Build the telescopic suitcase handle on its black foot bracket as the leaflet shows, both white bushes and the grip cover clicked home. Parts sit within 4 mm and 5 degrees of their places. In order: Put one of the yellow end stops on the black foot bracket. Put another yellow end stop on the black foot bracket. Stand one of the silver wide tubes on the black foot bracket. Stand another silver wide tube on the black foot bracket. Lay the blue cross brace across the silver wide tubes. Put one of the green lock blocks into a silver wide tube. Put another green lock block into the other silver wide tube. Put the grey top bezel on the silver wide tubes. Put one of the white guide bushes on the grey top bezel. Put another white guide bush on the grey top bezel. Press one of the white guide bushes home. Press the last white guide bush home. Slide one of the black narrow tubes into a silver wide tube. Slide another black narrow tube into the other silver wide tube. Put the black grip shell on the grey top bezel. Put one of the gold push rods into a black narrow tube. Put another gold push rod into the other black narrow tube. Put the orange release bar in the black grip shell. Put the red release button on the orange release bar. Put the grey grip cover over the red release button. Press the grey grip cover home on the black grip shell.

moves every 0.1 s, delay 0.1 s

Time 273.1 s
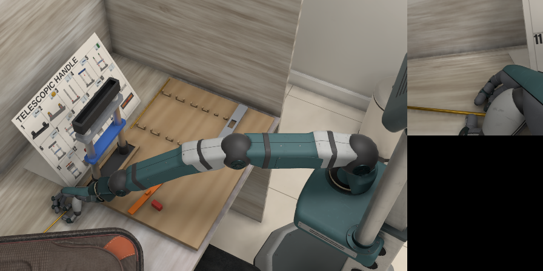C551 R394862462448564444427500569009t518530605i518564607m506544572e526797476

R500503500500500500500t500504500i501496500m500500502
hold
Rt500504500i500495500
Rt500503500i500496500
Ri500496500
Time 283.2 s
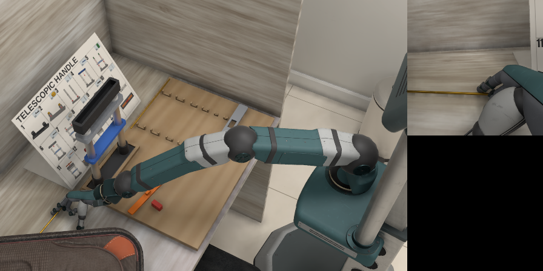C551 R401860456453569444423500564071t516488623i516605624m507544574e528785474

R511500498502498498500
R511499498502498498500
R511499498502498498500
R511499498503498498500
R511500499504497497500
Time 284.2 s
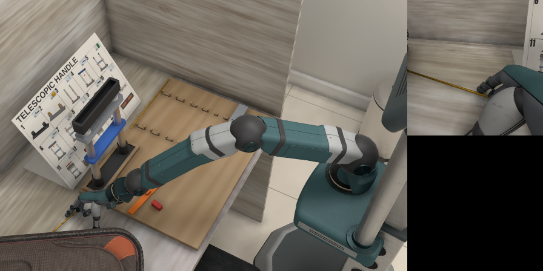C551 R413859455463577448419500558071t516488623i516605624m507544574e532774473

R511499500504497498500
R510500500504497498500
R510499500504497497500
R510499499504497497500
R510499499503497498500
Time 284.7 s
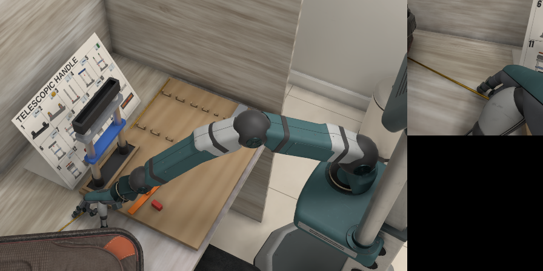C551 R419859455469582452416500554071t516488623i516605624m507544574e534769473

R508500500503498498500
R507500500502498498500
hold
hold
hold
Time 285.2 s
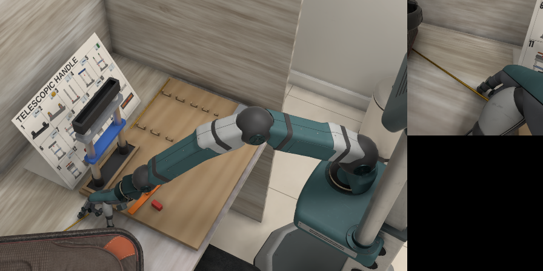C551 R423859455474585454414500551071t516488623i516605624m507544574e535766473

hold
R500498500
R499496501501499500500
R498493502502499500500
R496491502503498499500t499507501i499495501
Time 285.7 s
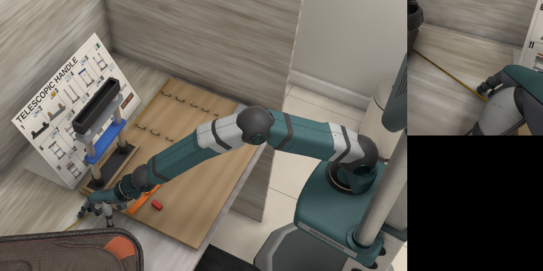C551 R422858455474585455413500550071t516488623i516604624m507544574e535766473

R494490502504496498500t499513501i499488501
R492491503506495497500i500487501
R491494503506494497500t500511501i500492499
R490497502506494498500i500492490
R489500502506494498500t500502498i500489484
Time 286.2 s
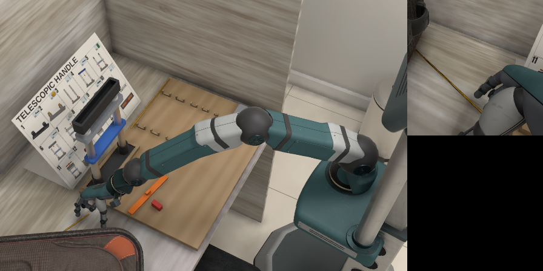C551 R419855456481590461410500543049t515503626i515590625m507544574e535767474

R488500502506494498500t501505493i501489483
R489500502506494498500t500509486i501490490
R489499502505495498500t501510483i502490496
R489499502505495498500t501510487i501495500
R489500502506494498500t501511493i501495500
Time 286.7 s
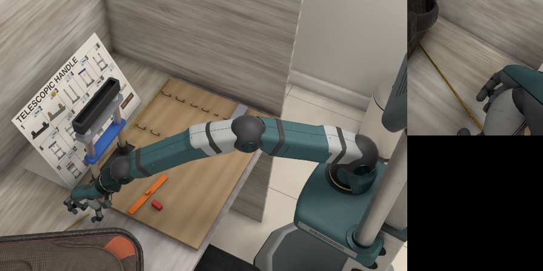C551 R413855458488594468406499534029t516514610i517572608m507544574e531775474

R491501502506493498500t501510498
R493502502506494498500t499500499i500496499m500500499
R495502502505495499500t500499500i500499500m499500500
R497502501503496499500t500500499
R499501500502498500500t500502500m500500501
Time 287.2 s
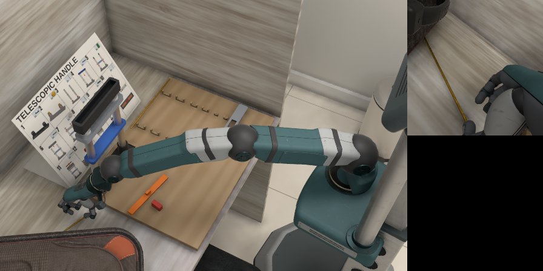C551 R410855459494597477403500524020t517521606i517568607m506544574e528785474

R500500500t500503500
Rt500501500i500498499m500500499
R500499500500500500500t501502500i500501500m499500500
Ri500501500m499500500
Rt500501500m500500501
R500500500t500501500
R500503500t500502499i500497499m501500499
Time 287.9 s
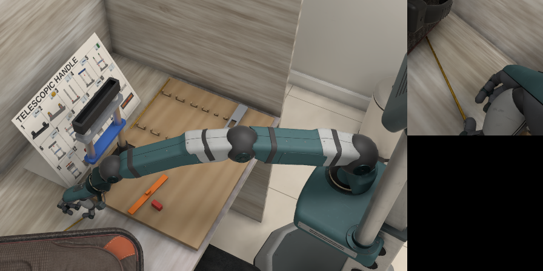C551 R410856459495597478403500522016t517525606i517569607m505544574e528786474

R500508500t500502500i500498500m501500500
R500512501m500500499
R500514501t500500501i500501501m500500501
R500513500t500501500i500498500m500500499
R500511500t500499500i499500500m500500501
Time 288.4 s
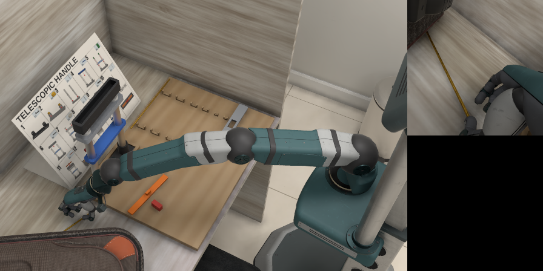C551 R410860459495597478403500522014t517527606i517567608m506543574e527788474

R500507500t500501500i500499500
R500505500
R500502500
hold
Rt500504500i500495500
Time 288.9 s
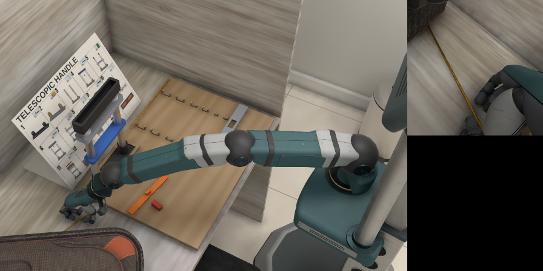C551 R410863459495597478403500522013t517527606i517567608m506543575e527791474

hold
Ri500495500
Rt500503500i500495500
Ri501495500
Rt500502500i501495500
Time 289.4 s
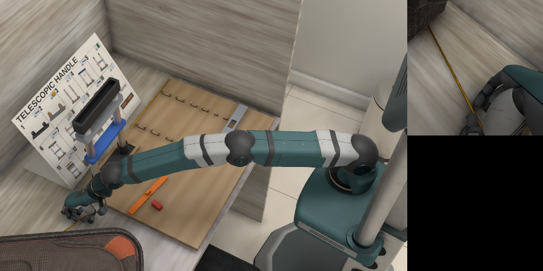C551 R410863459495597478403500522005t517532606i518560608m506543575e527791474

Rt500502500i501495500
Rt500503500i500495500
Rt500503500i500495500
Rt500500499i500499499m500500499
Rt501502498i501497497m500500497
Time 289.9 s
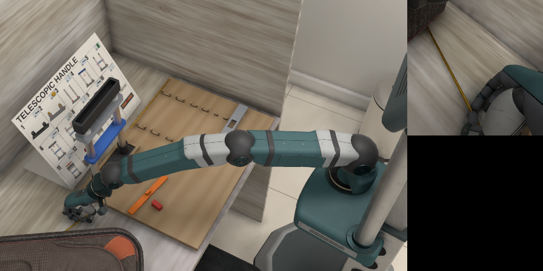C551 R410863459495597478403500522000t518534607i519555609m506543575e527791474

Rt500502498
Rt500503499i501496498m500500497
Rm500500497
Rm500500497
Rm500500497
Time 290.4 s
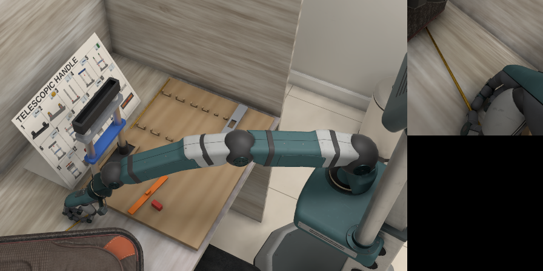C551 R410863459495597478403500522000t518535606i519555608m506544570e527791474

hold
Rm500500497
R500499500499501500500
R501498500
R502495500499501500500
R503493500499501500500m500501499
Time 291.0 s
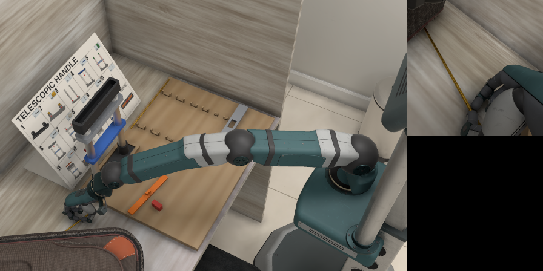C551 R410863459494597477403500524000t518535606i519555608m506544566e527790474

R505491500499501500500t499501500i500498499m500501500
R506491500m500500501
R508491501499501500500m500500502
R509492501t499502499i500497498
R511493502499501500500
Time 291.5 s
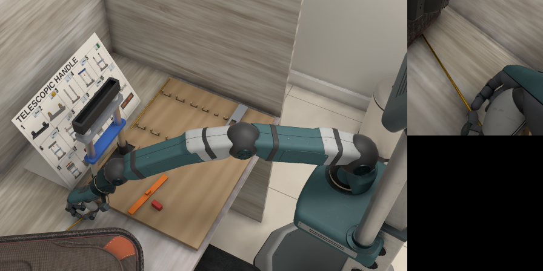C551 R413859459494597476403500526000t518535606i519555608m506544567e529783474

R512494502
R513495503499501500500
R513496504
R514497504499501500500
R514497504
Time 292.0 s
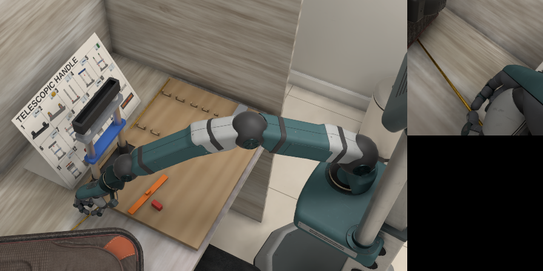C551 R419856461493596475404500527000t518535606i519554608m507544567e532773475

R513498505500501499500
R513499506500501499500
R513499506499502500500
R514499506
R514499507500501500500
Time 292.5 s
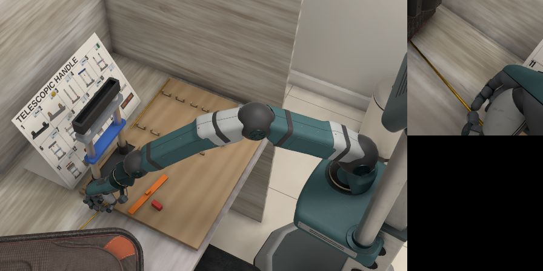C551 R426856464492596474405500530000t517536606i519553607m507544567e536765476

R513500508500502500500t501501500i500499500m500500501
R512501509499502500500t500504501i500499501m500499507
R508500506
Rt500504501
Rt500504500
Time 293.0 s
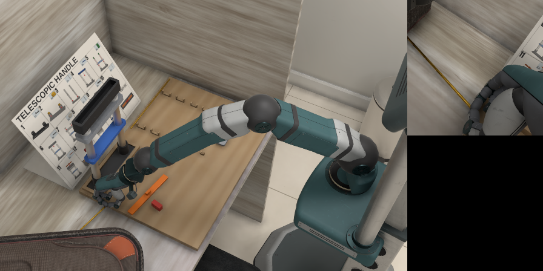C551 R431856467491596473405500532000t517539606i519552608m507543573e539759477

R500500500500500500500t500501499
R499500500t500498499i500501499
R497500499499501501500t500493501i499506500
R495500497498502501500t500490502i498512500
R494500496497503501500t500490500i498512500
R493500496497503501500i499508500
